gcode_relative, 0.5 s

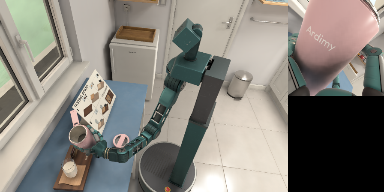R 421 418 194, 93 -32 19, -37 -84 40, 120, tips 0 -96 143, 49 29 154, -45 26 153. Base. Camera -127 847 1074, 32 -67 -67, -88 -47 4

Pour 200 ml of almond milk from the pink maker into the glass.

G91 G1 X-32.8 Y15.4 Z1.0 A5.0 B1.3 C8.9 S105.2
